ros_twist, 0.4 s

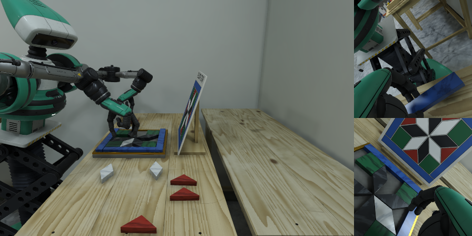R 453 -160 881, 0 0 -100, 99 11 0, 47, tips 15 16 124, 24 77 125, 7 78 125, -10 40 63, -22 40 56. L 379 216 854, 1 0 -100, 97 24 1, 20, tips 15 -30 124, 23 -65 125, 7 -65 125, -10 -41 57, -22 -41 51. Base. Camera 652 -926 1155, -1 96 -27, 100 1 0

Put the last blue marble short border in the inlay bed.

right_twist: {linear: {x: -0.027, y: -0.227, z: -0.014}, angular: {x: -0.01, y: -0.01, z: 0.41}}
right_gripper: {position: 0.048}
right_thumb: {thumb_x: 0.000, thumb_y: 0.000, thumb_z: 0.000}
right_index: {index_x: 0.000, index_y: 0.000, index_z: 0.000}
right_middle: {middle_x: 0.000, middle_y: 0.000, middle_z: 0.000}
right_ring: {ring_x: 0.000, ring_y: 0.000, ring_z: 0.006}
right_little: {little_x: 0.000, little_y: 0.000, little_z: 0.006}
left_twist: {linear: {x: 0.079, y: -0.145, z: 0.049}, angular: {x: -0.02, y: -0.03, z: 1.03}}
left_gripper: {position: 0.005}
left_thumb: {thumb_x: 0.000, thumb_y: 0.000, thumb_z: 0.000}
left_index: {index_x: 0.000, index_y: 0.000, index_z: 0.000}
left_middle: {middle_x: 0.000, middle_y: 0.000, middle_z: 0.000}
left_ring: {ring_x: -0.002, ring_y: -0.003, ring_z: -0.003}
left_little: {little_x: 0.000, little_y: 0.000, little_z: 0.000}
cmd_vel: {linear: {x: 0.000, y: 0.000}, angular: {z: 0.000}}
